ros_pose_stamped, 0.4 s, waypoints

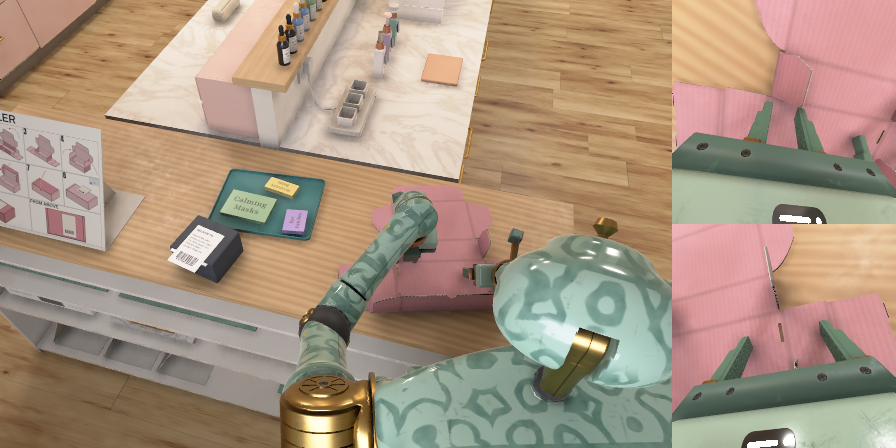R 539 -123 18, 63 0 -78, 0 -100 0, 94. L 570 67 38, 21 -2 -98, 0 -100 1, 32. Base. Camera -141 220 1007, 64 1 -76, -1 -100 -2
right_pose: {position: {x: 0.5394, y: -0.1230, z: 0.0181}, orientation: {x: 0.943, y: -0.001, z: 0.334, w: 0.000}}
right_gripper: {position: 0.0942}
left_pose: {position: {x: 0.5703, y: 0.0671, z: 0.0376}, orientation: {x: 0.994, y: -0.002, z: 0.107, w: 0.008}}
left_gripper: {position: 0.0318}
base: {forward: 0.0000, left: 0.0000, turn_left: 0.000}

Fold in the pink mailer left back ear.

right_pose: {position: {x: 0.5402, y: -0.1239, z: 0.0028}, orientation: {x: 0.943, y: -0.002, z: 0.332, w: 0.002}}
right_gripper: {position: 0.0940}
left_pose: {position: {x: 0.6197, y: 0.0863, z: 0.0447}, orientation: {x: 0.997, y: 0.001, z: 0.080, w: 0.001}}
left_gripper: {position: 0.0237}
base: {forward: 0.0001, left: -0.0004, turn_left: 0.000}
